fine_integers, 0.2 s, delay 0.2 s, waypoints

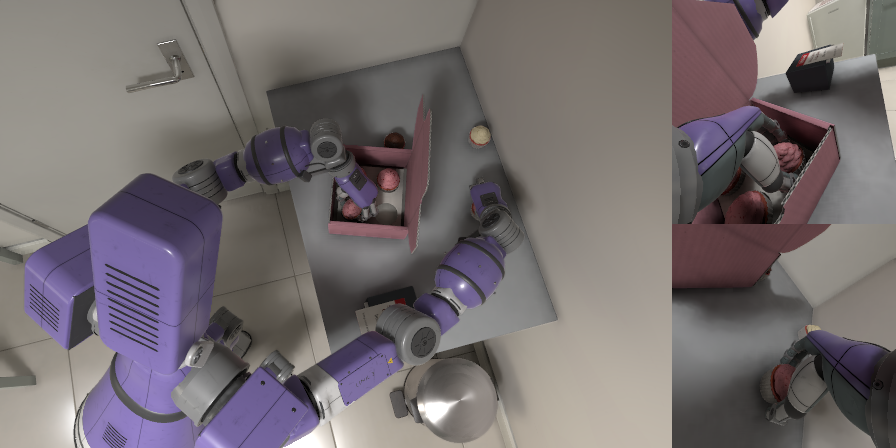R 732 -276 28, 21 -18 -96, 66 76 0, 67, tips 15 6 124, 23 88 125, 6 88 126, -10 40 66. L 529 -36 47, -14 -2 -99, -8 100 -1, 40, tips 15 -16 124, 24 -71 125, 6 -71 125, -10 -41 60. Base. Camera 230 -224 1250, 20 16 -97, 63 -78 0
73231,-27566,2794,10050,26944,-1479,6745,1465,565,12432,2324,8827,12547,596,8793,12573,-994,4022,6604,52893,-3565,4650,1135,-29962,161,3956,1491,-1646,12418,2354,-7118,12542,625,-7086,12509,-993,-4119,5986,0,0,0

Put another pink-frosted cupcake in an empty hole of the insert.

73226,-27539,2811,10071,26964,-1436,6702,1481,580,12430,2321,8848,12546,592,8813,12575,-992,4022,6613,52988,-3521,3942,1279,-29945,72,2476,1506,-2092,12365,2330,-6859,12469,614,-6838,12438,-991,-4124,5976,9,7,0
